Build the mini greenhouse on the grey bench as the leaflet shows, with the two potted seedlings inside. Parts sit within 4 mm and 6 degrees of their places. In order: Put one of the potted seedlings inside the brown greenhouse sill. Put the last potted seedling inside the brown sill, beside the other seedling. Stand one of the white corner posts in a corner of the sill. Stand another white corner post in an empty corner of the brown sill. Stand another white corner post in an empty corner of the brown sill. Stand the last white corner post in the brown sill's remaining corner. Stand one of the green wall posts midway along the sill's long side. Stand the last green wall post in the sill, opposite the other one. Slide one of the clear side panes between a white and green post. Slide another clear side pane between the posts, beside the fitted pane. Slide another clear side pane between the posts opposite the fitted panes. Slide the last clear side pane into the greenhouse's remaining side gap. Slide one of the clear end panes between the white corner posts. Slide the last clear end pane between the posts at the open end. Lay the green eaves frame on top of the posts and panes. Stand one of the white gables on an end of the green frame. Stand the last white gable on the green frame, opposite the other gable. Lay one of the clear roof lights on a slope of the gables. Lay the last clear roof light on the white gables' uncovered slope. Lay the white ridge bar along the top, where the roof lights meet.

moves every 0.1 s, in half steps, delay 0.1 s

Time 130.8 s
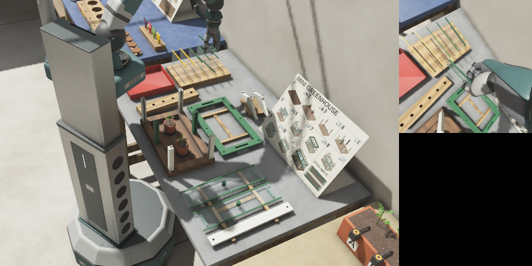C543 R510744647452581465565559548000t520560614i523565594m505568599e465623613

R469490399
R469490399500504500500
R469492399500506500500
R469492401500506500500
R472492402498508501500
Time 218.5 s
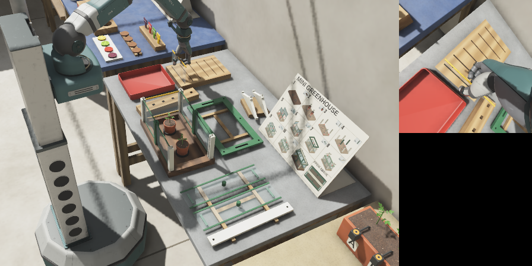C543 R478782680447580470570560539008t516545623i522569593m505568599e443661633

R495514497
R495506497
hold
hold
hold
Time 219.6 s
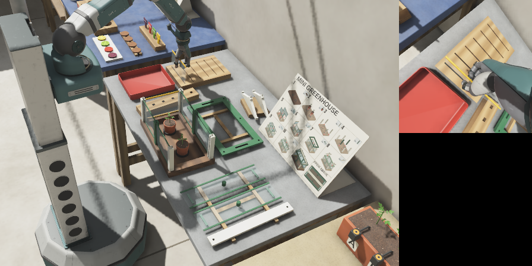C543 R477784679447580471570560539000t519560615i522569593m505569599e443663634

Rt503513490
Rt503513490
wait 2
R502496499
R502490499
R501482502
R500474500
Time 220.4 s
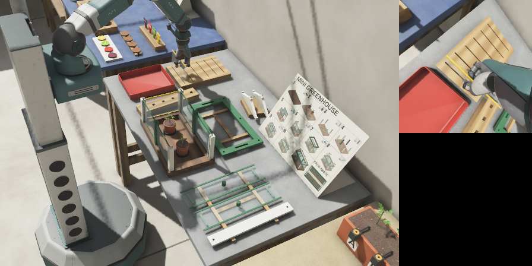C543 R477784679447580470570560539000t519562614i522569593m505570598e443662634

R502466499
R503458495500502500500
R503448482500504500500
R504440465500508500500t506511492
R506436444500514500500
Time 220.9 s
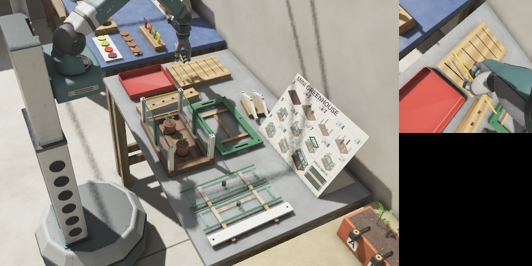C543 R478774677447580471570560538000t520563613i522570592m505570599e442655631

R507436427498518501500t506510492
R508438418499520503500
R511440415498522501500t503509493
R511442415500522500500t502508493
R511440415498524501500
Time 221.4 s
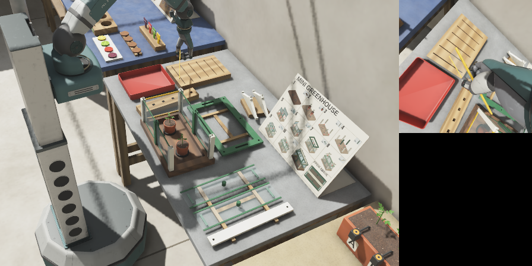C543 R479757659443580481576560526000t525564613i522571592m505569599e439637617

R511442415499524503500
R511444415499524503500
R511452413499526503500
R512462410498528501500
R513476406500530500500
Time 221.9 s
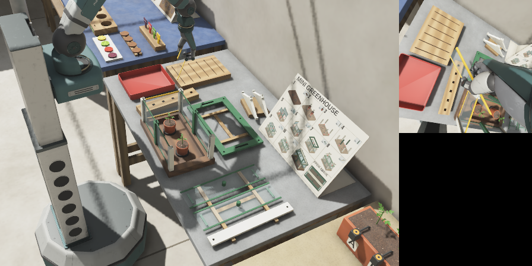C543 R482742636440580494579561507000t526564612i522571592m505569599e433624601

R514490404501532502500
R516498401499532503500
R517500399499534503500
R519500398500534500500
R517500399500536500500
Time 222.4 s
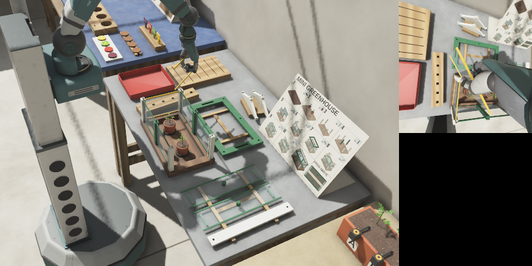C543 R485739611440579512577561483000t526564612i522571592m505569599e431619587

R517502399500536500500
R519502398500536500500
R520500395501536502500
R518500396501536502500
R518502396500536500500
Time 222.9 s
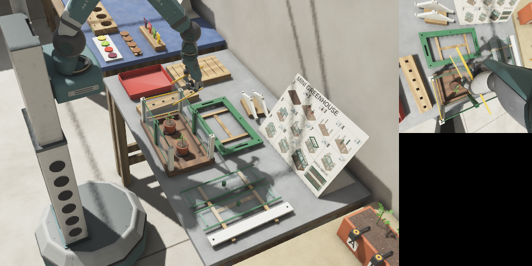C543 R490739584447579532567561458000t526564612i522571592m505569599e432619576

R520502395500534500500
R520502395500534500500
R520502395500534500500
R520502395500532500500
R519504398500530500500
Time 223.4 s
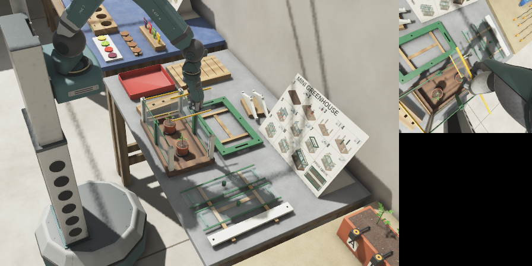C543 R495739556460579547549562439000t526564612i522571592m505569599e434621563

R515514414500526500500
R513522433500520500500
R509522460499512498500
R505520482
R501512496
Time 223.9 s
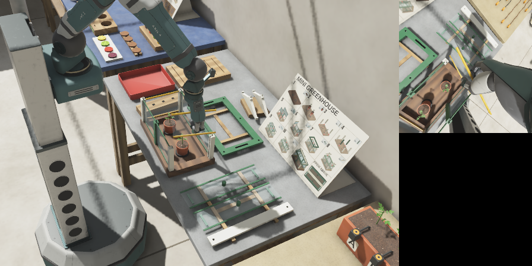C543 R499743536470578554535562430000t526564612i522571592m505569599e439627553

R500504500500500500500
hold
R500500500
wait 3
R497500499500496500500
R497500497500488500500
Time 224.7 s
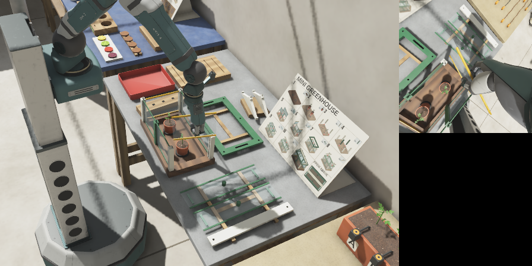C543 R499744535471579554535562430000t526564612i522571592m505569599e439628553

R494500495501480502500
R494500495503476501500
R492500496503476501500
R492500494503476501500
R494504494503476501500
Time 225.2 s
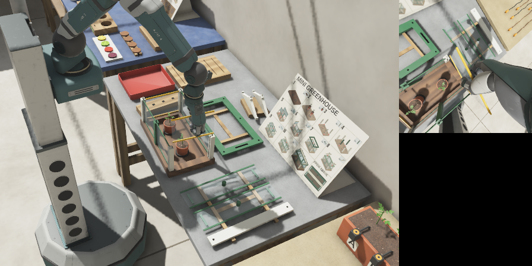C543 R497744534460578549547563438000t526564612i522571592m505569599e440628552

R496508495503484501500
R497510499
R500510500500498500500
R500510500
R500510500
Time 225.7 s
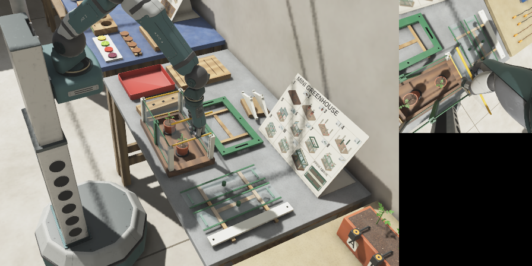C543 R496747533454577545553564444000t526564612i522571592m505569599e441630551

R500512500
R500512500
R501510502
R501510502
R500510500
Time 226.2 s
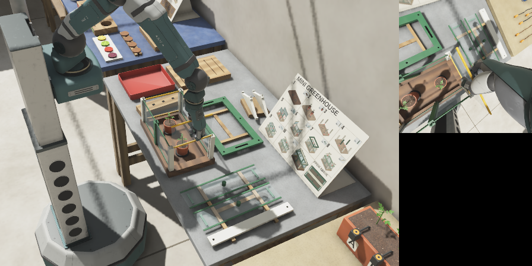C543 R496750533454577545553564444000t526564612i522571592m505569599e443631550

R500508500
R500504500
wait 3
R500500500
hold
hold
R500510500
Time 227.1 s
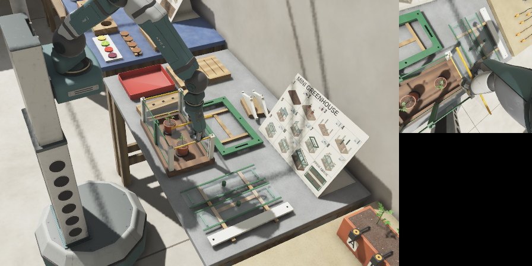C543 R496751533454577545553564444000t526564612i522571592m505569599e443632550

R500522500
R499536503
R501544502
R501548502
R501548502
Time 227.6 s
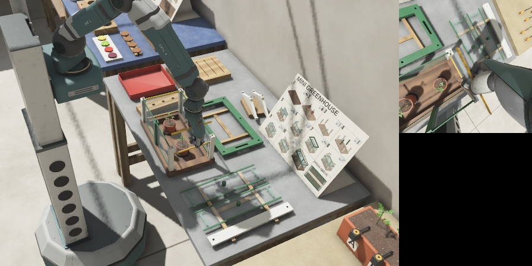C543 R496760533454577545552564444000t526564612i522571592m505569599e447636549

R501548504
R501550504
R501548502
R501544502
R499536503
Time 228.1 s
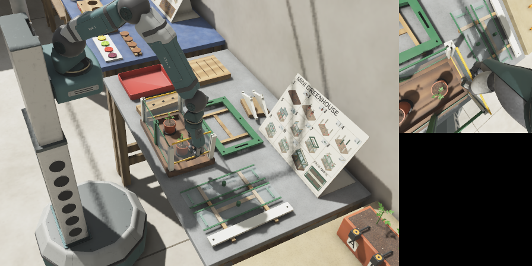C543 R496773534454577545552564444000t526564612i522571592m505569599e452644547

R499526503
R501516502
R501510502
R500506500
hold
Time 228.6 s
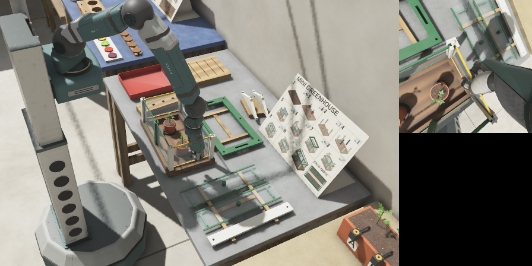C543 R497778534454577545553564444000t526564612i522571592m505569599e455648546

hold
hold
hold
Rt502485508i500499500
hold
Rt502485508
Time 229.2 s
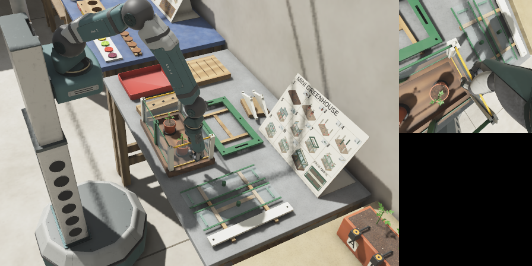C543 R497779534454577545553564444000t527559615i522570592m505568599e455648546

Rt501484507i500501500m500500499
Rt497485506
Rt494492503
Rt492502500
Rt493504499
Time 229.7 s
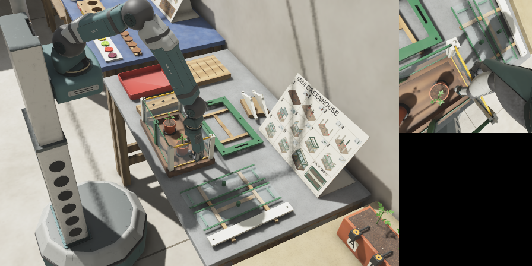C543 R496779534454577545553564444016t524539624i522571592m505568598e455648546

hold
Rt498502499
hold
hold
Rt500502499
